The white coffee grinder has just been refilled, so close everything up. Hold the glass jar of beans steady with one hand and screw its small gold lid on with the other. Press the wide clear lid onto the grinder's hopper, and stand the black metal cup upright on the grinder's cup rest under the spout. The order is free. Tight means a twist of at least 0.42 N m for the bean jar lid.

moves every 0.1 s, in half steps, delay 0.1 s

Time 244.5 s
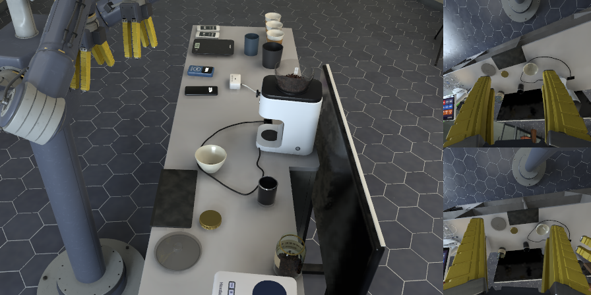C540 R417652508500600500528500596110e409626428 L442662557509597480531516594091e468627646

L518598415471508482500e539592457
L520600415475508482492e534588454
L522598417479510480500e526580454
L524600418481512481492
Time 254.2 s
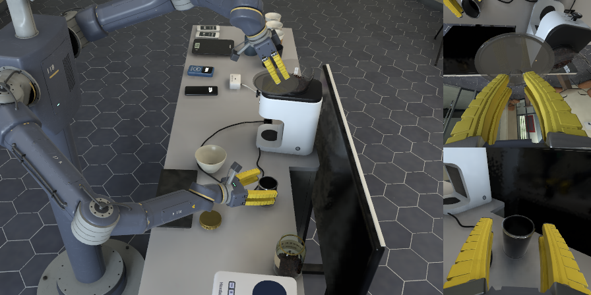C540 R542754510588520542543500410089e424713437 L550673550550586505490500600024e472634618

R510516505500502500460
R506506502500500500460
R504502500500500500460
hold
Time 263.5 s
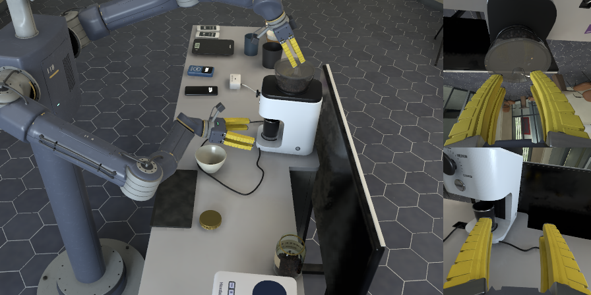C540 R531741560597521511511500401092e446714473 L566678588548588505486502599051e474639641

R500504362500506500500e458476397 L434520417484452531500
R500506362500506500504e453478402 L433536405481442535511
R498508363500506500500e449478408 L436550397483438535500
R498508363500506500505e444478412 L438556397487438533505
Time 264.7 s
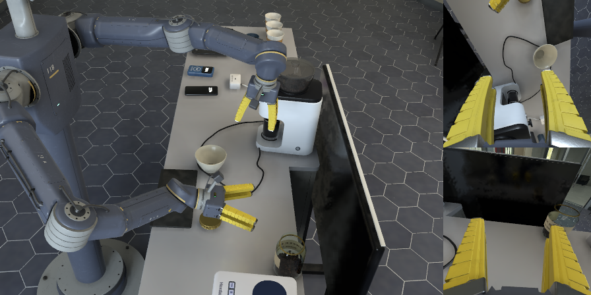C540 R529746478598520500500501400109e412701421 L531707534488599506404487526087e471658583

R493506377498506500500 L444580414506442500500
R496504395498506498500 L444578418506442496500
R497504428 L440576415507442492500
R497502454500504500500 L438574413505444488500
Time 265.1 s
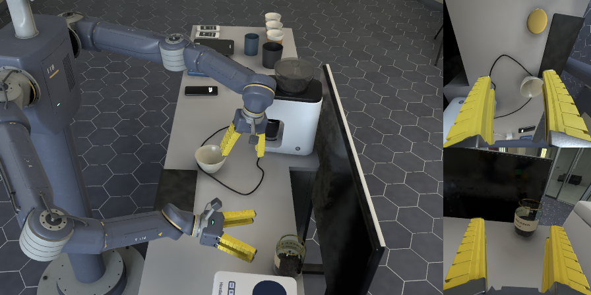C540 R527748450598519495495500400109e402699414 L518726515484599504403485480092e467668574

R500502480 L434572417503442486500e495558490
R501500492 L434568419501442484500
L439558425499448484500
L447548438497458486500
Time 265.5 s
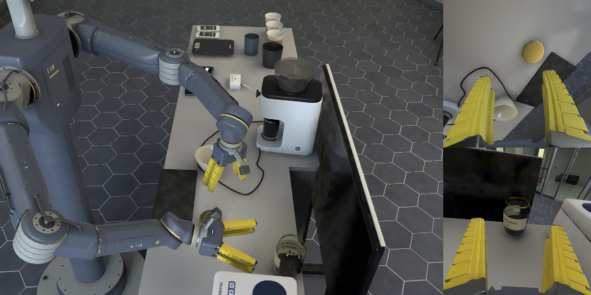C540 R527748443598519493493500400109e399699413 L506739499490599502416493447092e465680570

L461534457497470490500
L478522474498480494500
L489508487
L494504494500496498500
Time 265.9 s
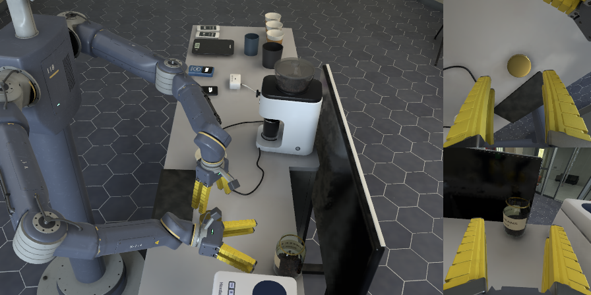C540 R527748443598519493493500400109e399699413 L496749487500600500434500425092e463686567

hold
hold
hold
R510506501 L502506502500496500500
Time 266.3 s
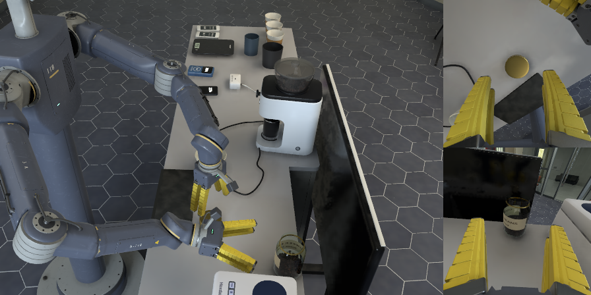C540 R527748443598519493493500400109e399699413 L495749487500600500435500424092e462686566

R520512500e519504511 L500514502500492500500
R538522499e532510523 L502528500500484500500
R550528496e542518531 L502540500500476500500
R560532497 L500550500500472502500
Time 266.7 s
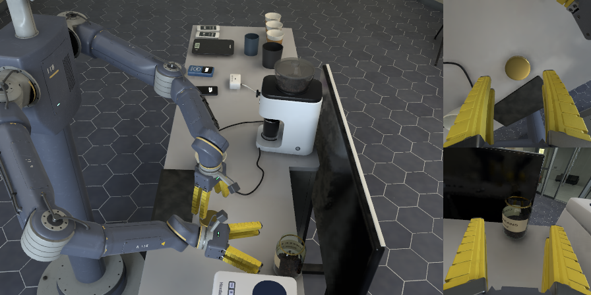C540 R533751443598519493493500400109e403700415 L496753487500600500441500419092e462688566

R564528497 L500556502500474500500
R564520497 L502552502500480500500
R560516497 L500548500500486500500
R552510496 L500540500
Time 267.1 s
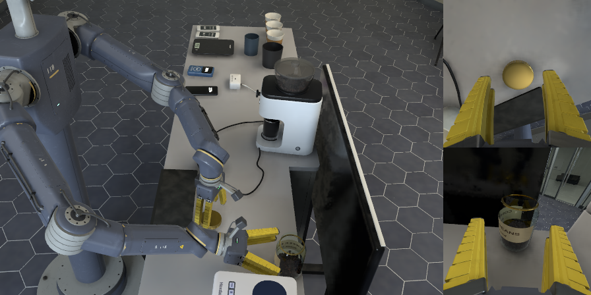C540 R546756442598519493493500400109e413705423 L496764487500600500456500410092e460695564

R542508497 L498532500
R530504496 L500520500
R518504497500502500460 L500512500498500498460
R508500499500502500460 L500506500498500498460
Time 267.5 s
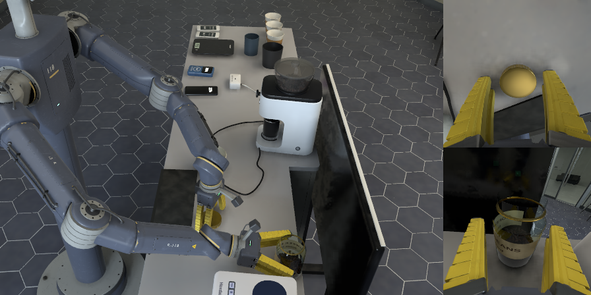C540 R554758442598519493493500400109e420708430 L496770487500600500457500410092e458699563

R504500500500500500460 L502502500500500500460
R502498500500500500460
R500500498500500500460
R500500500500500500460 L500500502500500500460
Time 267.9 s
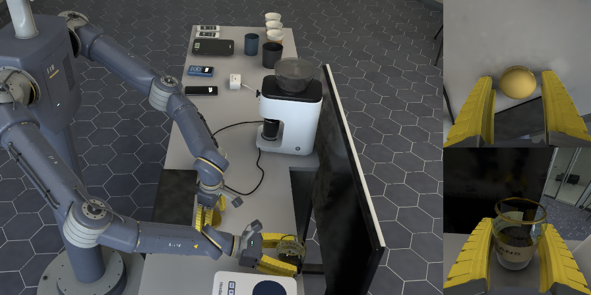C540 R555758441598519493493500400080e420709431 L496770487500600500457500410083e458699563

R500500500500500500490 L500500500500500500460
R498500500500500500490 L500500500500500500460
R498500500500500500490 L500500500500500500490
L500500500500500500490
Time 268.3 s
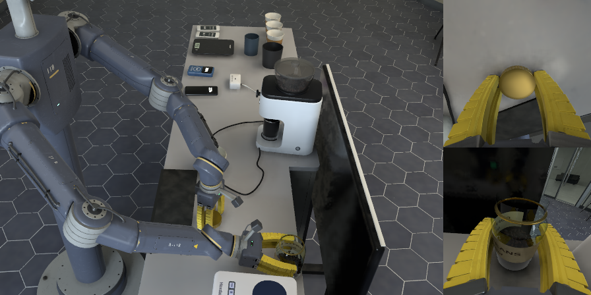C540 R554758442598519493493500400079e420709431 L496770487500600500457500410064e458699563

R500498500 L500500500500500500490
R498492500 L500492500500498500500
R496484502 L500478500500496500500
R489472507 L502456502500490500500
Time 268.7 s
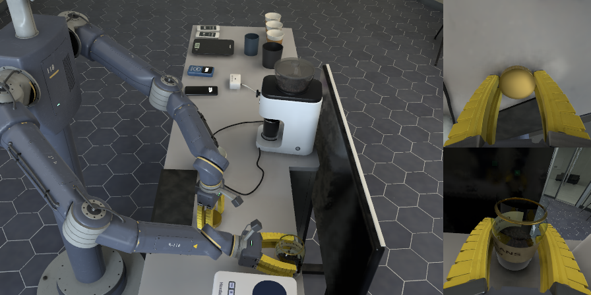C540 R554758442598519493493500400079e420708431 L496769487500600500458500409064e458699563

R483468517500498500500 L504440506500480500500
R469468534500494500500 L509424513500462500500e522468522
R458474551500490500500 L513416517500446500500
R449486568500486500500e476480472 L518414521500430502500
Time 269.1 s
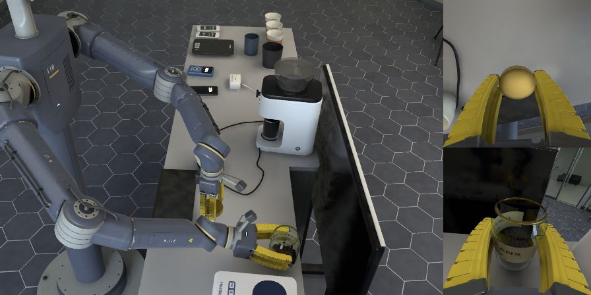C540 R551752445598520494494500400079e418704426 L497758488501600500472500404064e461693567

R444494580500484500500 L520414526500420502500
R439498586500484500500 L522418528500414500500e520448526
R437500590500482500500 L520424526500414500500
R437500588500482500500 L520432526500412500500
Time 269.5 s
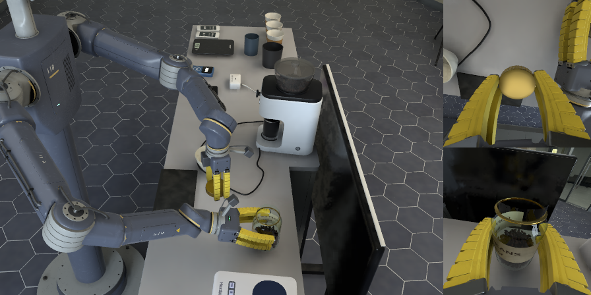C540 R539750461598520504504500400079e413701422 L501740493500600500527500404064e466684572

R439500588500482500500 L518438523500412502500
R439498588502484498500 L516446521500414500500e507462511
R437500588502484498500 L515454517502414500500
R437500586500484500500 L511466515502416500500
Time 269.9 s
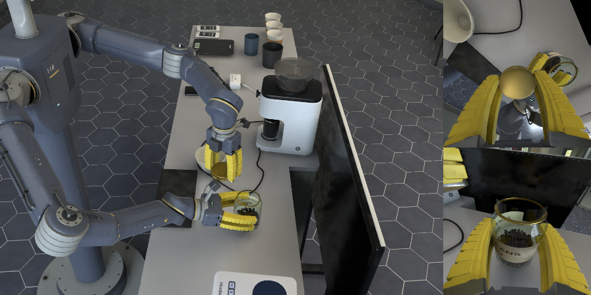C540 R526750479597520515515500401079e409702419 L505727498500600499578500438064e469677576

R440500584500484500500e500502502 L509476513500420500500e503484508
R446502576500486500500 L507492511500428500500
R455510563500488500500 L506502506500438500500
R471520542500492500500 L504516504500456500500
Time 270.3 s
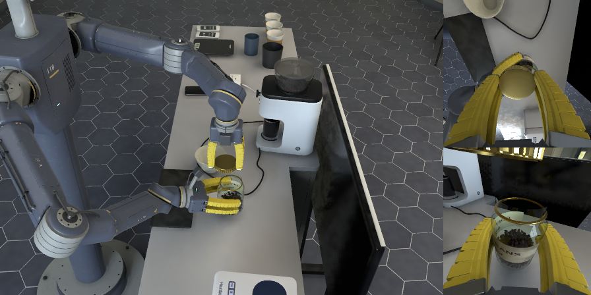C540 R514751496595519525526500403079e409703419 L507722501500600500599500490064e469673577

R482524525 L504524502500472500500
R493526512500498500500 L502532500500486500500e502512506
R498524504 L500534500e502512506
R500518500 L500532500e502514504
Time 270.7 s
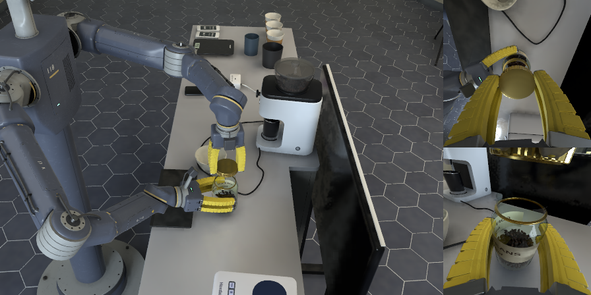C540 R509756502594519529529500404079e409707421 L507727501500600500599500514064e470676578

R500512500 L500528500
L500520500
R500500500 L498512500
L500506500
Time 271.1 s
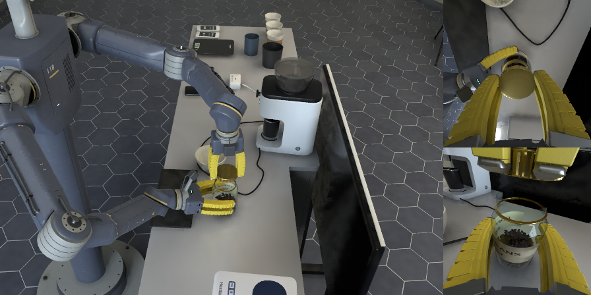C540 R509758502594519529529500404079e409709422 L507732501500600500599500514064e470679578

L500502500
hold
hold
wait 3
L498506500496500498500
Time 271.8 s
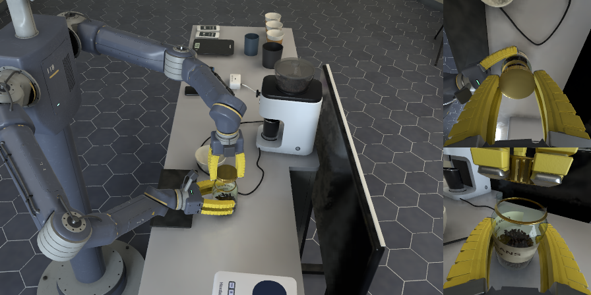C540 R509758502594519529529500404079e409709422 L507733501500600500599500514064e470679578

L494514502494500494500
L496520502493498491500
L498520502493498491500
L498518500494500496500
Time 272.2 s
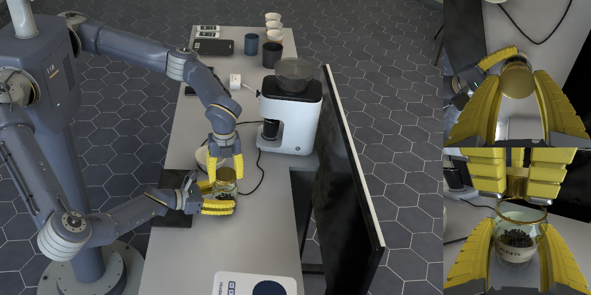C540 R509758502594519529529500404079e408709422 L507735501504600497599496514064e471683582

L500512502496500498500
L502508498
L504504496
L504502494502500502500
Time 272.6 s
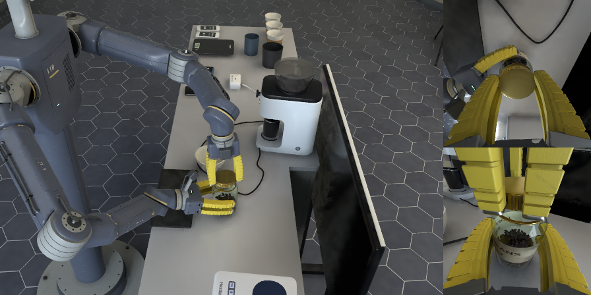C540 R509758502594519529529500404079e408709422 L507738501506600494599495515064e472686585

L504500496504500504500
L504504498506500506500
L502506498508500507500
L500510500508500507500
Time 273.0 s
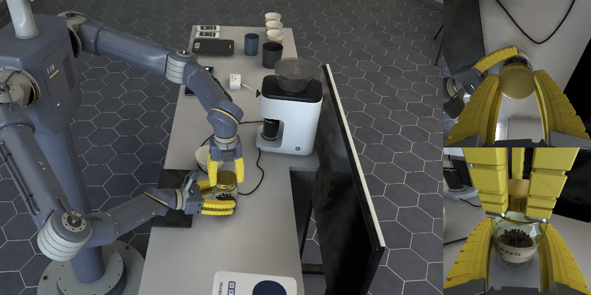C540 R510758502594520529529500404079e409709421 L507739501502600497599498514064e471685581

L498510502
L498510502
L498508502
hold
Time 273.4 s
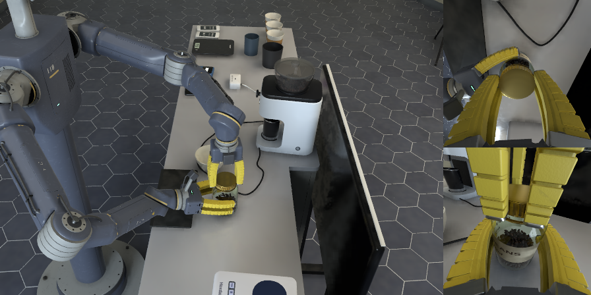C540 R509758502594519529529500404079e409709422 L507740501500600500599500514064e469684579

hold
hold
hold
L500506500500520500500
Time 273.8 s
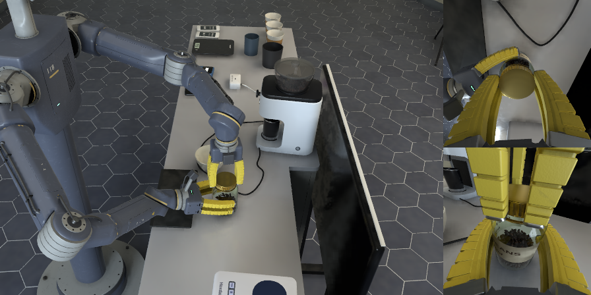C540 R509758502594519529529500404079e409709422 L507740501500600500599500514064e469685579

L500506500502542500500
L500506500502566500500
L500506500500584500500
L500506500500596500500
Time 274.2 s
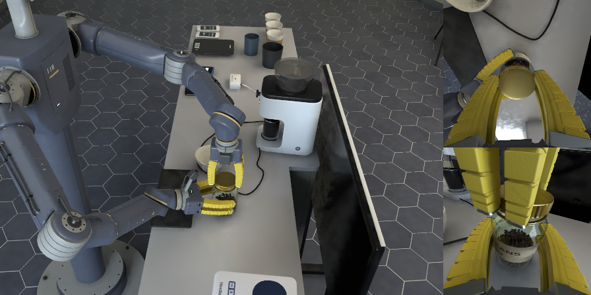C540 R509758502594519529529500404079e409709422 L507740501500600500598500481064e469683579

L500506500500602500500
L500506500500606498500
L500506500500606498500
L498506500502606498500
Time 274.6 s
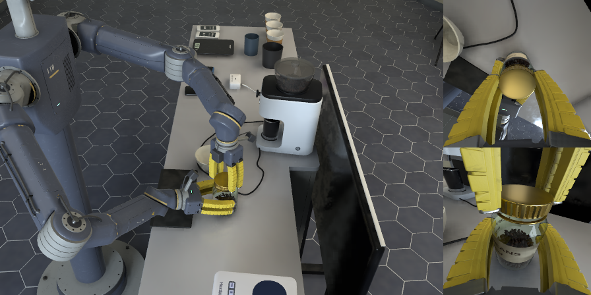C540 R509758502594519528529500404079e409709422 L507740501500600500561500420064e470680579

L498506500502606500500e500494498
L498504500500606500500e500496500
L498506500500606500500
L498504502500606500500
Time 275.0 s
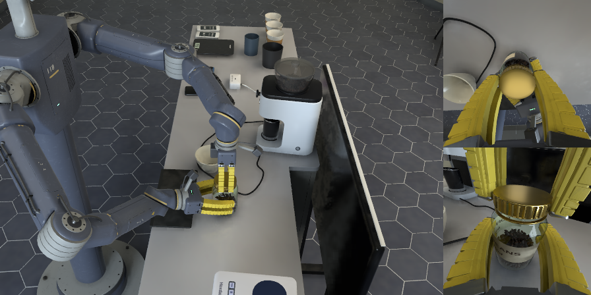C540 R509758502594519529529500404079e409709422 L507741501500600500491500400064e470677578

L498504502500606500500
L498504502500606500500
L498504502500606500500
L500504502502606500500
